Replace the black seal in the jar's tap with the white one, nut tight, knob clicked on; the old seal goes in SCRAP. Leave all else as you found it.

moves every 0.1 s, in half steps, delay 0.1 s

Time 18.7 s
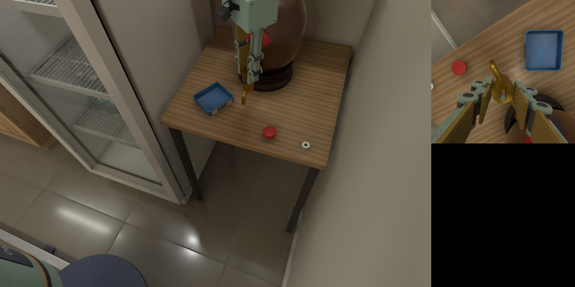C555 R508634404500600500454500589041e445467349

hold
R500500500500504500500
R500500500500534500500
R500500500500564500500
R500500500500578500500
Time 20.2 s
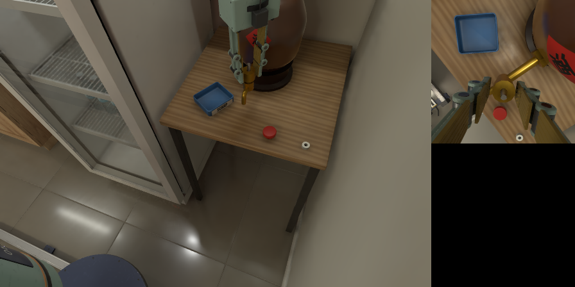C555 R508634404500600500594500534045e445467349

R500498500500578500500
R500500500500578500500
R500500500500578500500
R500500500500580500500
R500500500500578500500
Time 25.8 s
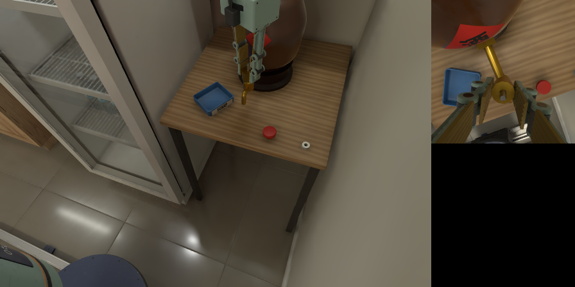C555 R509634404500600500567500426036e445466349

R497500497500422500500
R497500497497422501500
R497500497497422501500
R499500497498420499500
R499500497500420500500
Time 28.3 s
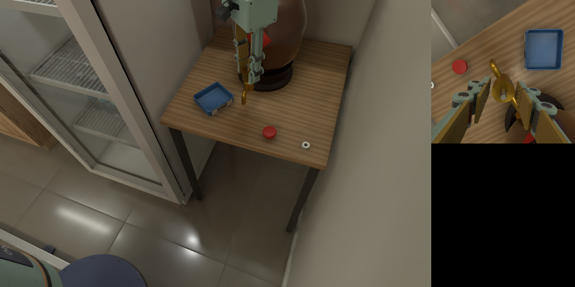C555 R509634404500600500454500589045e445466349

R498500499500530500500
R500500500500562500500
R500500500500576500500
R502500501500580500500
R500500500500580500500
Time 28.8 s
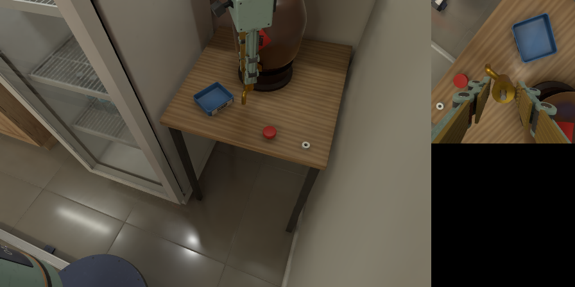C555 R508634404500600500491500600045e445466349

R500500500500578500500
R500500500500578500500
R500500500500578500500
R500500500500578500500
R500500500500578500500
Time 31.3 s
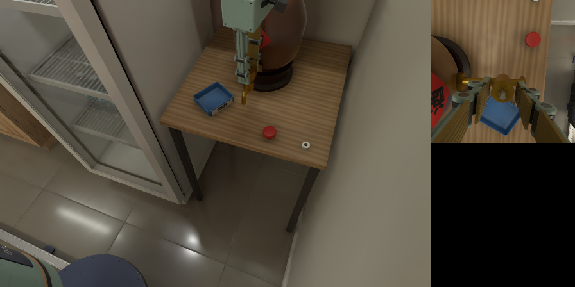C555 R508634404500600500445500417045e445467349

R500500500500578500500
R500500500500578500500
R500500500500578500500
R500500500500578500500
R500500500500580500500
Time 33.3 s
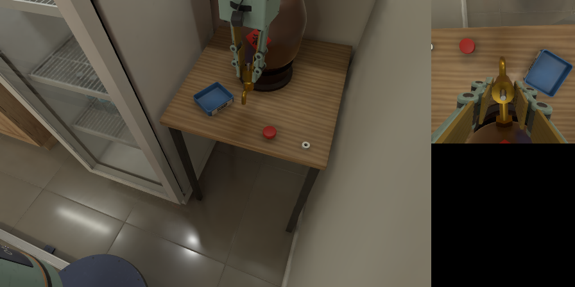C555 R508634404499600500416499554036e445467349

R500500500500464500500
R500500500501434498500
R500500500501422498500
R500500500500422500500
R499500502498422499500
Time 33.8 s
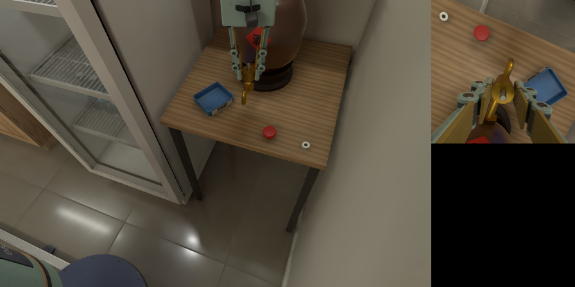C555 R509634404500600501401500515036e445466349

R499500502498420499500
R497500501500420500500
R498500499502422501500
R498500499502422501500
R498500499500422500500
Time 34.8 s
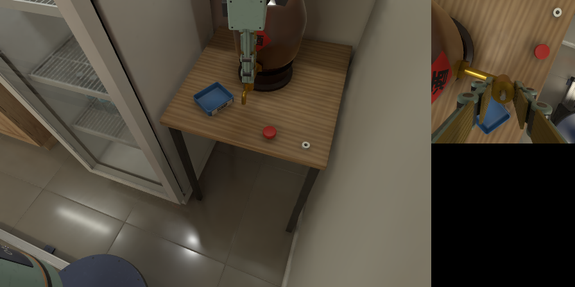C555 R509634404500600500489500401036e445466349

R496500499500422500500
R496500499499422502500
R498500499499422502500
R496500499499422502500
R496500499500420500500
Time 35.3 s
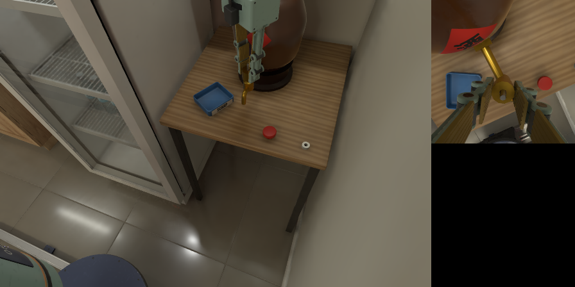C555 R509634404500600500560500420036e445466349

R497500497500422500500
R497500497498422499500
R499500497498422499500
R499500497498422499500
R499500497500422500500
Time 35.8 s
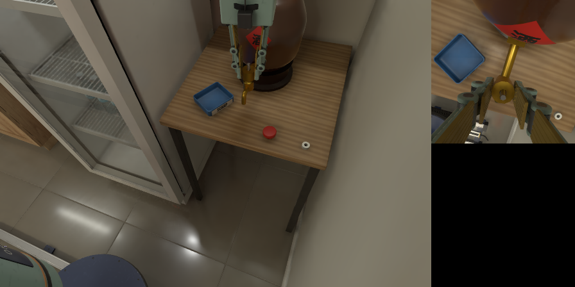C555 R509634404500600500599500484036e445466349

R499500497498422499500
R499500497498422499500
R499500497500422500500
R499500497500420500500
R499500497500422500500
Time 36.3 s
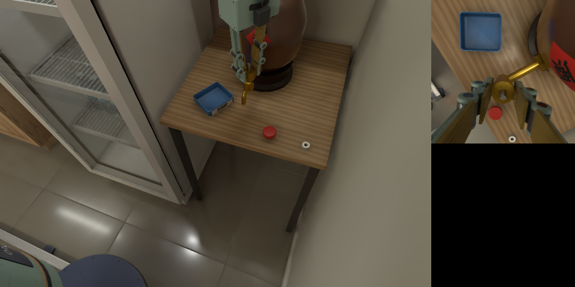C555 R508634404500600501583500556036e445466349

R501500498498422499500
R501500498498422499500
R501500498500420500500
R501500498500422500500
R501500498500422500500
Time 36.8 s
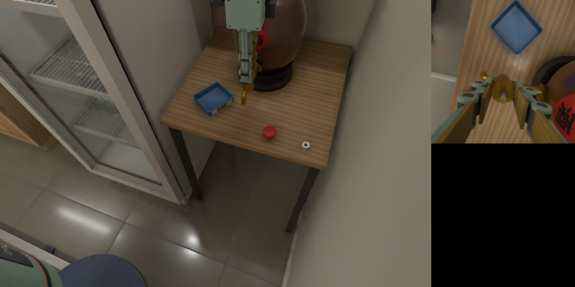C555 R508634404499600500521500598036e445466349

R501500498501422498500
R501500498501422498500
R500500500500434500500
R500500500498466499500
R500500500500490500500
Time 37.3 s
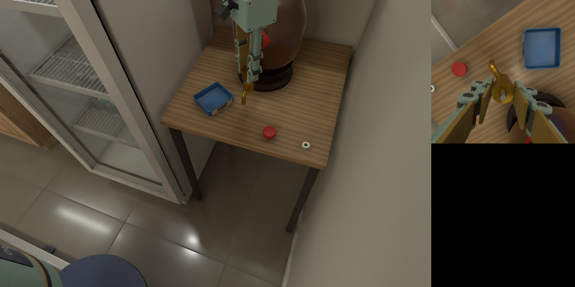C555 R508633404500600500455500589036e445466349

hold
hold
R500500500500500500510
R500500500500500500509
hold
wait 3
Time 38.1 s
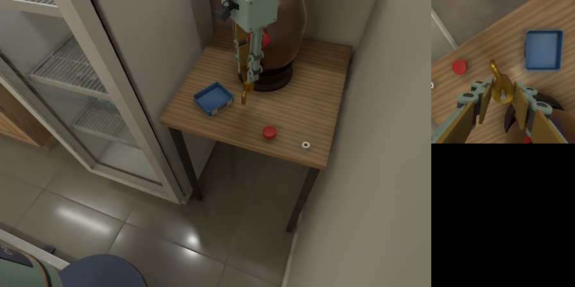C555 R508633404500600500454500589036e444466349

hold
hold
R500500500500514500500
R500500500500546500500
R500500500500572500500
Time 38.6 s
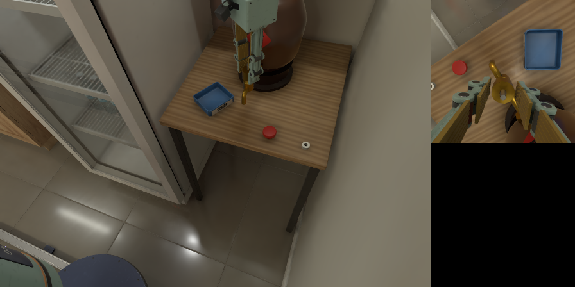C555 R508633404500600500457500590045e444466349

R500500500500580500500
R500500500500580500500
R500500500500580500500
R500500500500580500500
R500500500499580502500
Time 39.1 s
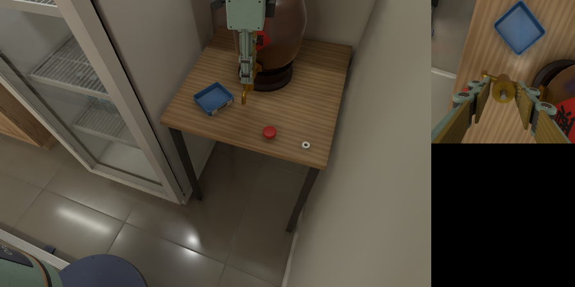C555 R508633404500600500529500596045e444466349

R500500500499580502500
R500500500500580500500
R500500500500580500500
R500500500500580500500
R502500501500580500500
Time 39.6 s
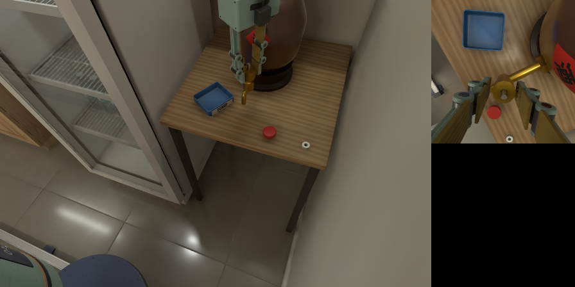C555 R508633404500600500588500547045e445466349

R500500500500580500500
R500500500500580500500
R500500500500580500500
R500500500500580500500
R500500500500562500500
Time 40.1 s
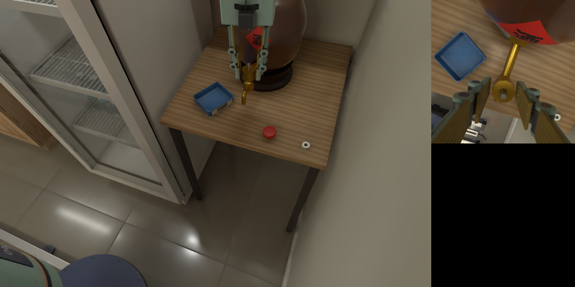C555 R508634404500600500596500472045e445466349

R500500500500528500500
hold
hold
R500500500500500500481
hold
hold
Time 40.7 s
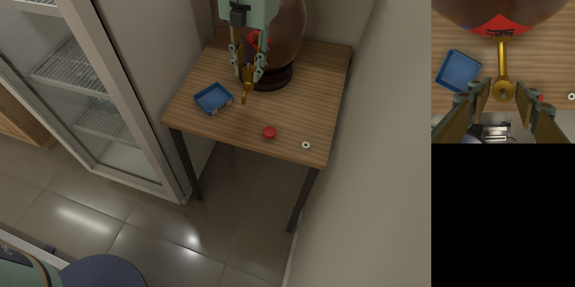C555 R509633404500600500584500446045e444466349

hold
hold
hold
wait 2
R500500500500466500500
R500500500500432500500
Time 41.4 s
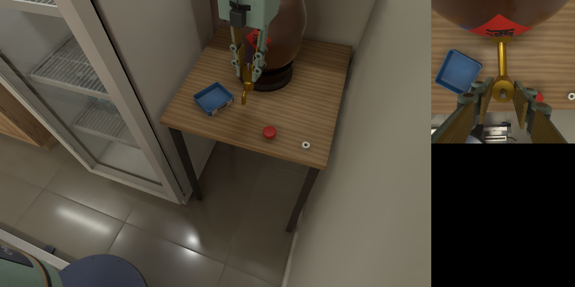C555 R508633404500600500584500446036e444466349

R500498500498422499500
R500498500498422499500
R500498500500422500500
R500498500500422500500
R498496499500420500500
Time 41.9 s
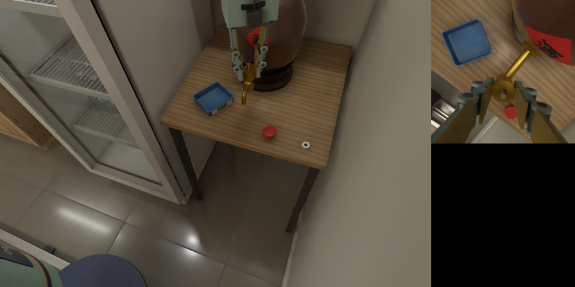C555 R509633404500600500598500521036e445466349

R498496499500422500500
R498496499500422500500
R498496499500422500500
R498494499500422500500
R498494499500422500500
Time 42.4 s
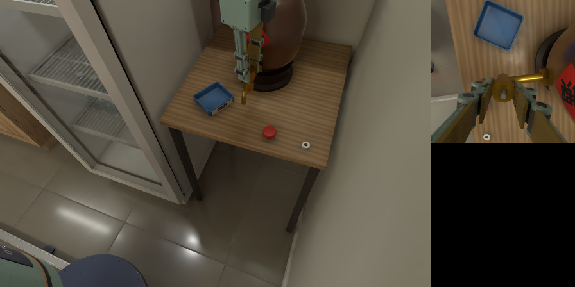C555 R509633404500600500562500578036e445466349

R498496499500422500500
R500500500500432500500
R500500500500462500500
R500500500500488500500
hold
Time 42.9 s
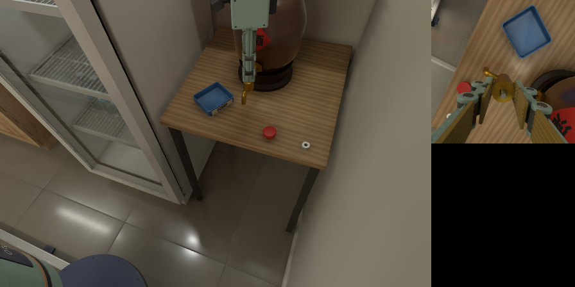C555 R509633404500600500504500600036e444466349

hold
R500490500500510500500
R500480500500520500500
R498460499500536500500
R498446499500552500500
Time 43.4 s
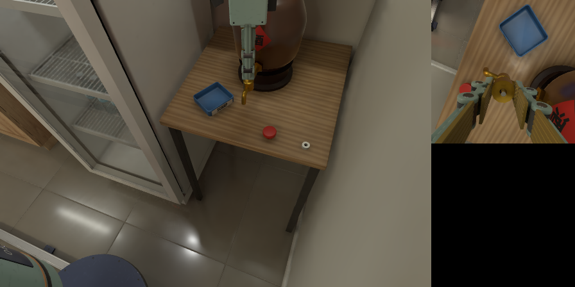C555 R509630404500600500515500599036e444465348

R498436495500564500500
R496438488499572502500
R485462465499574502500
R477484443499574502500
R473504431499576502500
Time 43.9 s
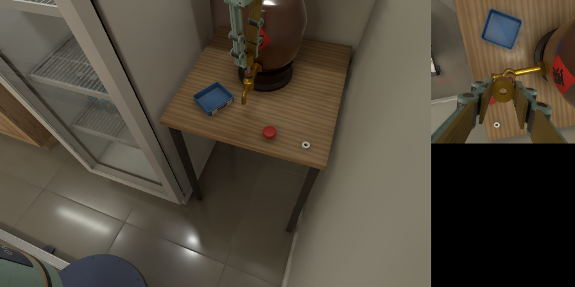C555 R506616398500600501572499569036e438455342

R472516433497576501500
R478540446497576501500
R482560460497576503500
R490582473497574503500
R493594483497572501500
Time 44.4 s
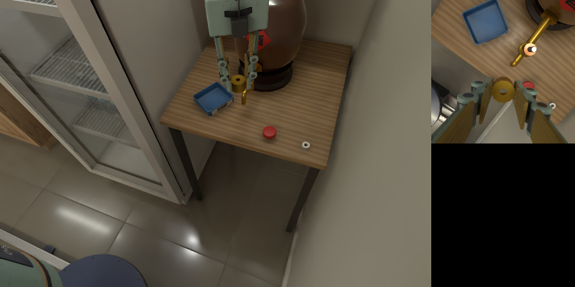C555 R500627384500600501600500502036e438451336

R496608492498560499500
R499616497501544498500
R500618500501524496500
R500612500
R500590500
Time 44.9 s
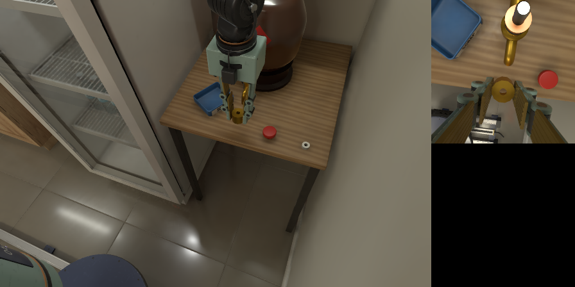C555 R499655382499600499592501461036e451470345

R500562500
R500536500
R500522500503500499518
R500510500
hold
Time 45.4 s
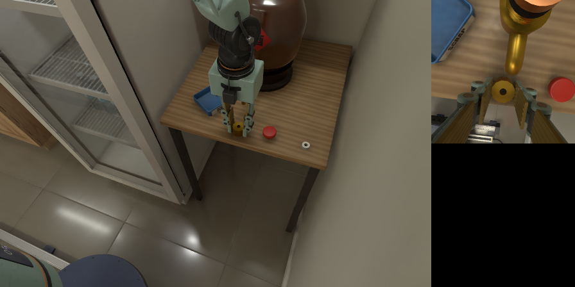C555 R499671382500600500592500461036e457481350

hold
hold
hold
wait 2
R500482500
R500462500500500500486
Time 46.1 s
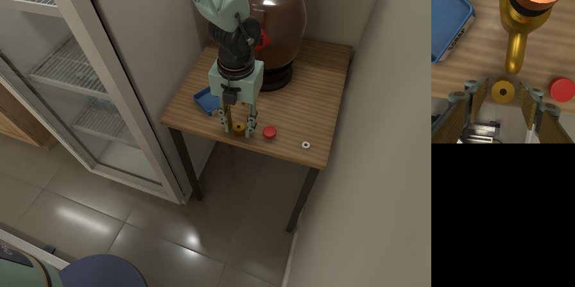C555 R499671382500600500592500461054e457481350

R500434500
R500414500
R500392500
R500378500
R502374505
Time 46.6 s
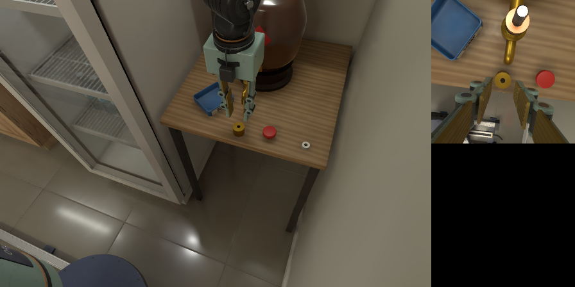C555 R499652382501600501592500461040e449467344

R504376512
R513388530497500503500
R522404552
R531444576
R535480588
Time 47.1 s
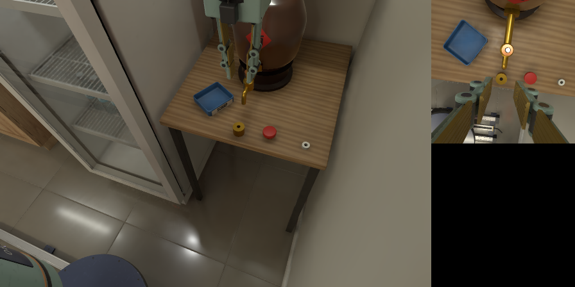C555 R503618391501600500592500461040e437451337

R530508574
R519516544
R508512520
hold
R499500502
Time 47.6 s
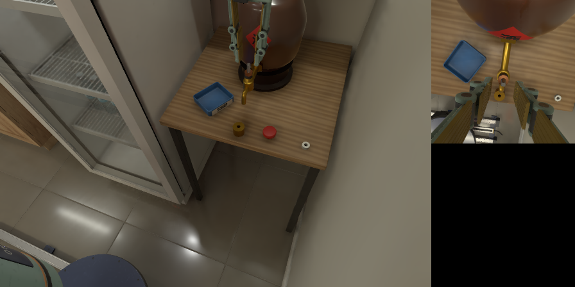C555 R508620404499600499592500461040e440459345

hold
R500502500
R500512500
R500524500
R500540500
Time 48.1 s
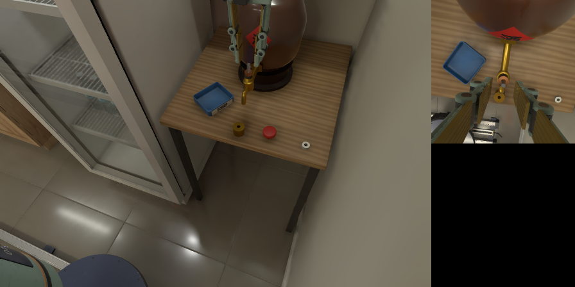C555 R508621404500600500592500461040e440459345

R500546500
R500542500
R500528500
R500514500
hold
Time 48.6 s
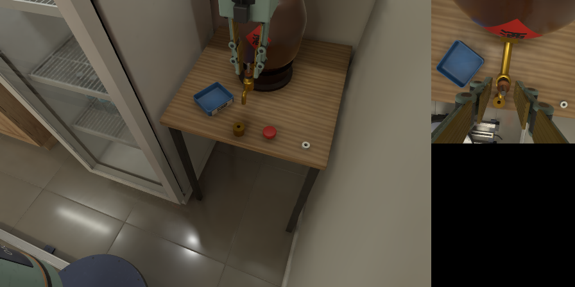C555 R508630404500600500592500461040e444465348

hold
R500498500500500500472
hold
hold
hold
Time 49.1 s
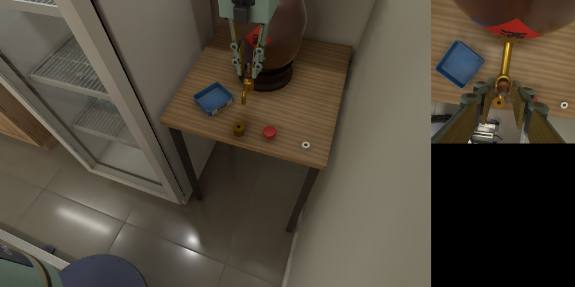C555 R508631404500600500592500461024e444465348

hold
hold
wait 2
R500486500
R500468500
R500448500
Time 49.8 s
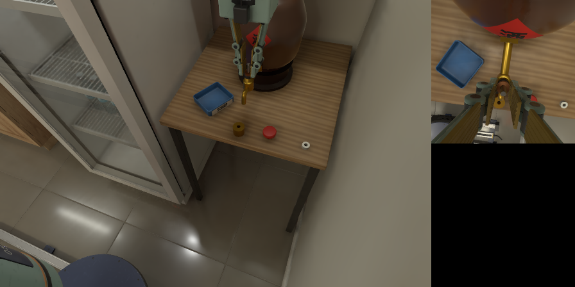C555 R508631404500600500592500461022e443464348

R503440499
R519448488
R539468471
R560492455
R574512445
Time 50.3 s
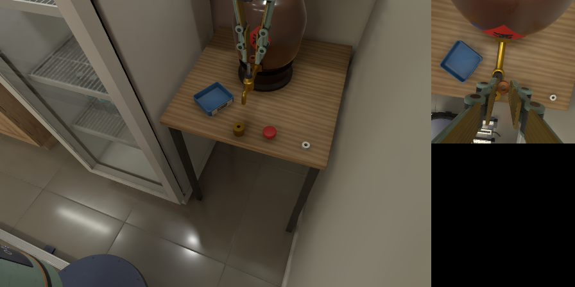C555 R512617401500600500592500461022e441458343

R568550451
R550582464
R528604480
R512612489
R505616498
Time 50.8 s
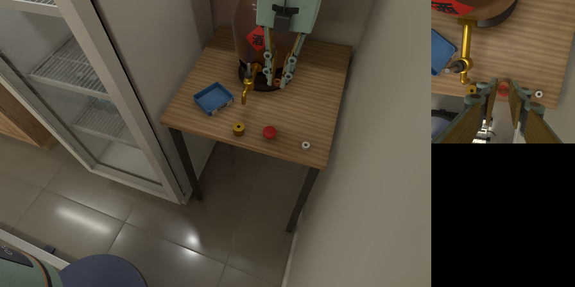C555 R527629390497600500592502461022e456471340

R501616498
R498612499
R497604501
R497580501
R497556501
